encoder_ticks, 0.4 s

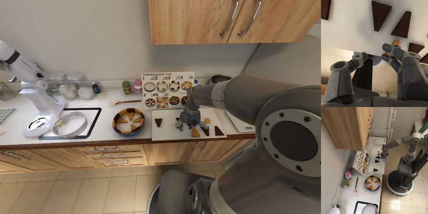R joints 6 0 18 131 -15 57 65, 416 79 94, 1 0 -100, 38 -92 1, 38, tips 0 -32 175, 30 29 178, 0 30 178, -30 125 157. Torso joints 739. Base. Head 11 47. Camera 18 172 694, 67 13 -73, 18 -98 0
2116,2047,2258,3538,1874,2693,2790,38,0,-32,175,30,29,178,0,30,178,-30,125,157,739,0,0,2048,2169,2584

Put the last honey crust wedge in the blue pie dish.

2173,2040,2197,3561,1883,2677,3066,39,0,-32,175,30,29,178,0,30,178,-30,125,158,739,0,0,2048,2168,2584
